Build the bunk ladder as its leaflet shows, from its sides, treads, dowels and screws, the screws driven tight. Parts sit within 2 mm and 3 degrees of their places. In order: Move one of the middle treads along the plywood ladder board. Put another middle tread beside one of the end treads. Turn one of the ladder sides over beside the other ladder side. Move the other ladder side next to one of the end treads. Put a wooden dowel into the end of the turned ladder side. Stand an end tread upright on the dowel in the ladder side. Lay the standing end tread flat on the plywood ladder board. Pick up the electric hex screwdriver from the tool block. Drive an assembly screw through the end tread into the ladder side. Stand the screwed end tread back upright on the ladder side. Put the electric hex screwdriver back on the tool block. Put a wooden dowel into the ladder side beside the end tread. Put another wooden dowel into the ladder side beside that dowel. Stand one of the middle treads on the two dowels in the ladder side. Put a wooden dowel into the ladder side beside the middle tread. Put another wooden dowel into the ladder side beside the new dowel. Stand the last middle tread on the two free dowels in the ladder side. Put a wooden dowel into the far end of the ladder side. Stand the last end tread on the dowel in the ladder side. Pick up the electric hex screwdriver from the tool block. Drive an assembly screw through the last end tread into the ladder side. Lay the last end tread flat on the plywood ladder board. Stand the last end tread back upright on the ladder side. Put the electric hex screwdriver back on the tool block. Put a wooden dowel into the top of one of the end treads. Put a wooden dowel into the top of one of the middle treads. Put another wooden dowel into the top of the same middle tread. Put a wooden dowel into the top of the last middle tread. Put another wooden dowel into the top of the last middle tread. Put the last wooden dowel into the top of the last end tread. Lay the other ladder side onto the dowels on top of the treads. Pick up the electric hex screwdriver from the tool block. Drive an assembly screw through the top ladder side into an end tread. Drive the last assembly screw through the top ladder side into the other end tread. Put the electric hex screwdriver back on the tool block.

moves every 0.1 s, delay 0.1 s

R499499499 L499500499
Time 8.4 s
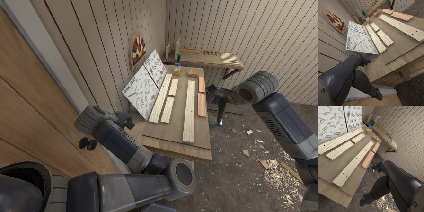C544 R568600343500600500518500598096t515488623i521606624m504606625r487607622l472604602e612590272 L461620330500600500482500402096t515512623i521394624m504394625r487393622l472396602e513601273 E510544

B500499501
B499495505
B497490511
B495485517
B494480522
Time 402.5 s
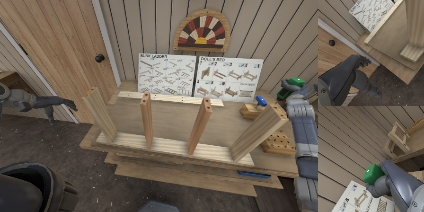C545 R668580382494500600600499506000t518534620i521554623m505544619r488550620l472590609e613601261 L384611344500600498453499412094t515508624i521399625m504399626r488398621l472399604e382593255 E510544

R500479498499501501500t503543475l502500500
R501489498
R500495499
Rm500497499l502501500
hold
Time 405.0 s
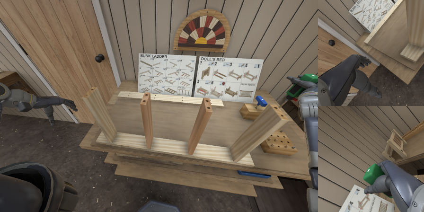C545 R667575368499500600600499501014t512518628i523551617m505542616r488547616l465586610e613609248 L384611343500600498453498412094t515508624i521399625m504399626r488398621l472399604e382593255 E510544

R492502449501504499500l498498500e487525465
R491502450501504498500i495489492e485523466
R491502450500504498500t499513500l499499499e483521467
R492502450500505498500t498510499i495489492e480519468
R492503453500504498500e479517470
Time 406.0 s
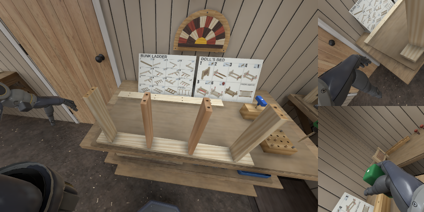C544 R660578324514498599599494486015t511515628i523548613m505541615r488547616l463584609e597627221 L384611344500600498453499412094t515508624i521399625m504399626r488398621l472399604e383593256 E510544

Rm500496497
hold
R500499499
hold
E498502
E487517
E470539
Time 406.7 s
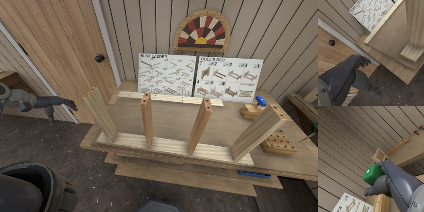C545 R660578325513498599599494487017t511513628i524548612m505541615r488547616l463584609e597626222 L384611343500600498454499411094t515508624i521399625m504399626r488398621l472399604e383593255 E510544

E458554
E462549
hold
hold
hold
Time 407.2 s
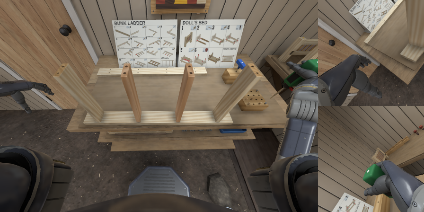C557 R642574352496498600600494504017t511513628i524548612m505541615r488547616l463584609e596622240 L366606324500600498469499405094t515508624i521399625m504399626r488398621l472399604e380589237 E500556

hold
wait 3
E497493
E491474
E485455
E483450
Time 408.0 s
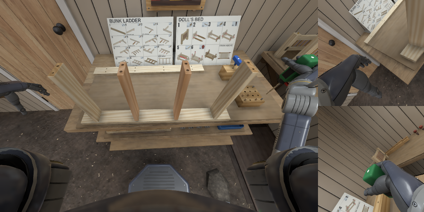C555 R638575356494498600600494506017t511513628i524548612m505541615r488547616l463584609e596623242 L364607320500600498472499404094t515508624i521399625m504399626r488398621l472399604e380590234 E499554

E488464
hold
hold
hold
hold
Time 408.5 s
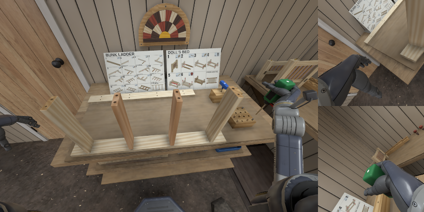C546 R632578361488498599599494511017t511513628i524548612m505541615r488547616l463584609e595626245 L359610311500600498476499403094t515508624i521399625m504399626r488398621l472399604e380593226 E496545

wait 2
R500507498497500502500
R499514497495500504500
R499513497
R500509498
R500505499
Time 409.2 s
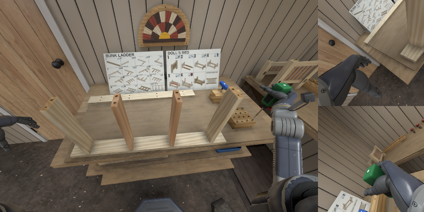C546 R631584360488501599599498512017t511513628i524548612m505541615r488547616l463584609e593627244 L359610311501600498476499403094t515508624i521399625m504399626r488398621l472399604e380593226 E496545

R500503499
R500502499
R501502498
R501503499
R500504499
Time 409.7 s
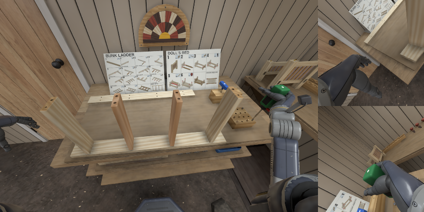C546 R631585360488501599599498512017t511513628i524548612m505541615r488547616l463584609e593628244 L359610311501600498476499403094t515508624i521399625m504399626r488398621l472399604e380593226 E496545

R500505500
R502506500
hold
R502505500
hold
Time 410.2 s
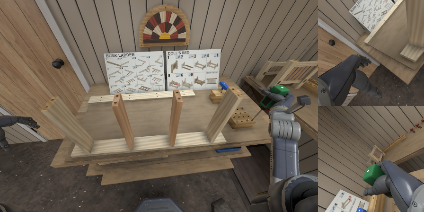C546 R631585361488502599599497512017t512513628i524548612m505541615r488547616l463584609e593628244 L360611312501600498476499403094t515508624i521399625m504399626r488398621l472399604e380593226 E496545

hold
hold
hold
hold
hold
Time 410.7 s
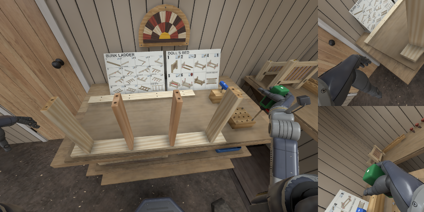C546 R631586361488502599599498512017t512513628i524548612m505541615r488547616l463584609e593628244 L359611311501600498477499403094t515508624i521399625m504399626r488398621l472399604e380593226 E496545

hold
hold
hold
hold
hold
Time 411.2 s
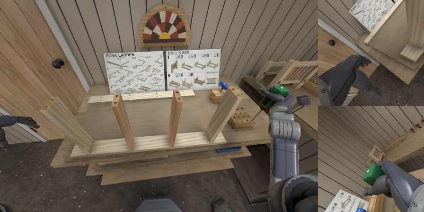C546 R631586361488502599599498512017t512513628i524548612m505541615r488547616l463584609e593628244 L359611311501600498476499403094t515508624i521399625m504399626r488398621l472399604e380593226 E496545

hold
hold
hold
L500498504500500497500t500496500i500505500m500504500r500505500l500504502
L499496510499499494500
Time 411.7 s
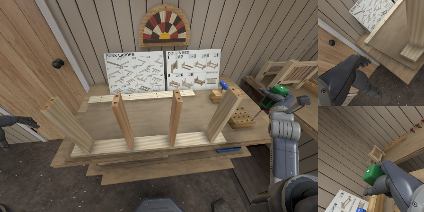C546 R631586361488502599599498512017t512513628i524548612m505541615r488547616l463584609e593628244 L359610312501600498477499403094t515508624i521399625m504399626r488399621l472399604e380593227 E496545

L497495517498498490500t500496500m500504500
L495494521498497485500t500495501i500502501m500501500
L492494520498497483500t500484502i500508501m500504500
L491496516498498482500t500496501i500503500m500501500
L491497511499498482500t500490500i500505500m500503500
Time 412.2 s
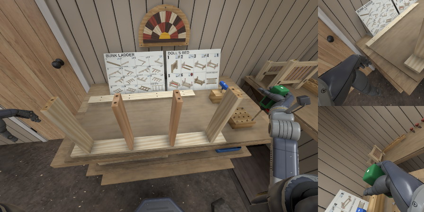C546 R631586360488502599599498512017t512513628i524548612m505541615r488547616l463584609e593628244 L357608321526596495480501402074t515496626i521408626m504405626r488403621l472403606e377586242 E496545

L492498507499498482500t500509498i500494499m500499500
L494499504499498482500
L496499502499498482500
L499499500498498482500
L503500498498498482500
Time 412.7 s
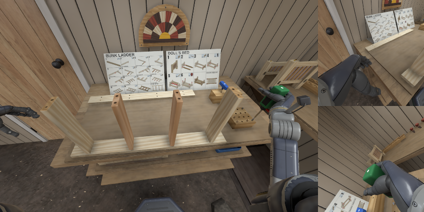C546 R631586360488502599599498512017t512513628i524548612m505541615r488547616l463584609e593628244 L355607324558581495485505401083t515502624i521404625m504404626r488403621l472403606e377579256 E496545

L508499497499497482500
L512499496499497482500
L517499495500497482500
L522499494500496482500e503532479
L528498491499496482500e506541471
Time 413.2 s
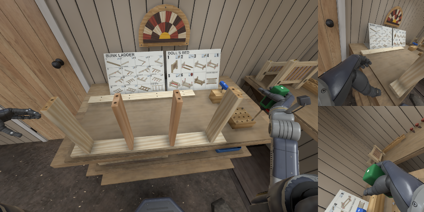C546 R631586360488502599599498512017t512513628i524548612m505541615r488547616l463584609e593628243 L361606323582557498492508401084t515503624i521403625m504404626r488403621l472403606e379587255 E496545

L533496490500496482500e513546469
L538496489500494482500e520550469
L542496487500494482500e528551469
L545496485500493482500e535550470
L547495484501493483500e542548472
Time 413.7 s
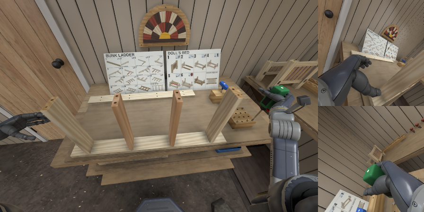C546 R631585360488502599599498512017t512513628i524548612m505541615r488547616l463584609e593628244 L381603318596527506504508400084t515503624i521403625m504404626r488403621l472403606e391613238 E496545

L548495482501493484500e548544476
L547496483500493485500e552539481
L541496488500495489500
L533497494500498494500
L522499498500499497500
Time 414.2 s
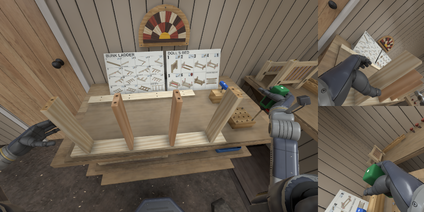C546 R631585361488502599599498512017t512513628i524548612m505541615r488547616l463584609e592628244 L405600311598502519519505402084t515503624i521403625m504404626r488403621l472403606e416631229 E496545

L512500500
L505500500
hold
hold
hold
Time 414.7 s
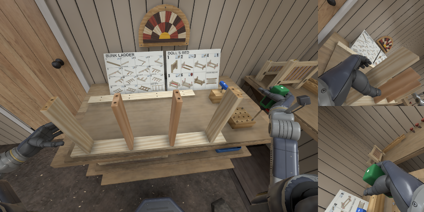C546 R631585361488502599599498512017t512513628i524548612m505541615r488547616l463584609e593628244 L409600311598500519519505402084t515503624i521403625m504404626r488403621l472403606e419633229 E496545

hold
hold
hold
hold
hold
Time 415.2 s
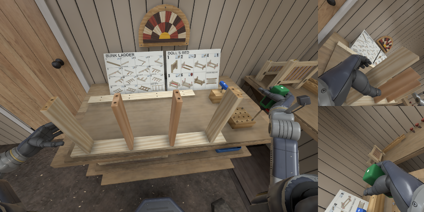C546 R631585361488502599599498512017t512513628i524548612m505541615r488547616l463584609e593628244 L409600311598500519519505402084t515503624i521403625m504404626r488403621l472403606e419633229 E496545

hold
hold
hold
hold
hold
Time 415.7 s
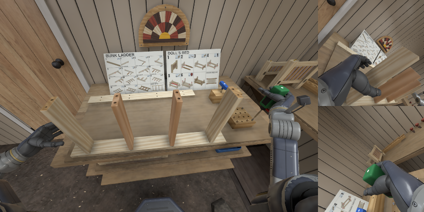C546 R631585361488502599599498512017t512513628i524548612m505541615r488547616l463584609e593628244 L409600311598500519519505402084t515503624i521403625m504404626r488403621l472403606e419633229 E496545

hold
hold
hold
hold
hold
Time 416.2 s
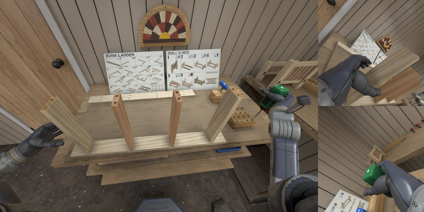C546 R631585361488502599599498512017t512513628i524548612m505541615r488547616l463584609e593628244 L409600311598500519519505402084t515503624i521403625m504404626r488403621l472403606e419633229 E496545

hold
hold
hold
L503500500
L506500501
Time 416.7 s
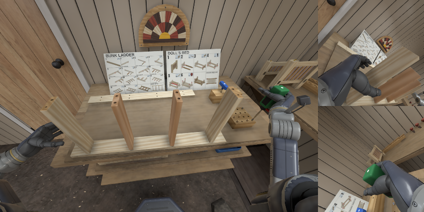C546 R631585361488502599599498512017t512513628i524548612m505541615r488547616l463584609e593628244 L409600311598500519519505402084t515503624i521403625m504404626r488403621l472403606e419633230 E496545

L510500501
L514499502
L516499502e514506507
L517500502500501501500e516506509
L516500503
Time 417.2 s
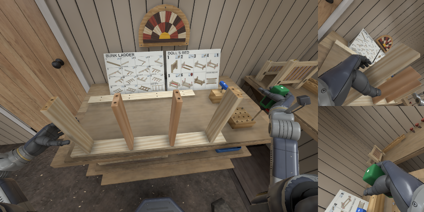C546 R631585361488502599599498512017t512513628i524548612m505541615r488547616l463584609e593628244 L416600313598500519519505402084t515503624i521403625m504404626r488403621l472403606e425635232 E496545

L514500503
L511500501
L507500500
hold
hold
